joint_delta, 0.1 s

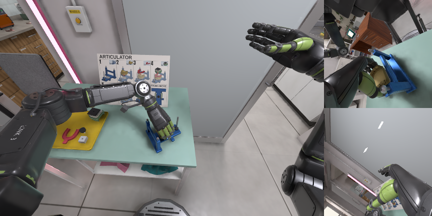R joints 36 33 16 114 90 -65 68, 473 -229 461, 10 99 10, 99 -11 12, 96, tips 15 -12 123, 21 106 124, 4 106 125, -13 107 122, -28 104 102. L joints 81 27 -95 83 123 -69 -109, 436 25 60, 16 -25 -96, 86 52 1, 66, tips 16 -7 124, 21 -88 125, 4 -88 125, -12 -82 122, -27 -84 109. Torso joints 449. Base. Camera 104 4 568, 69 5 -73, 7 -100 0

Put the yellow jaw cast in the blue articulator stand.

L496498500496498502496484t500486499i500509500m500506499r500500500l500499500 B500500500
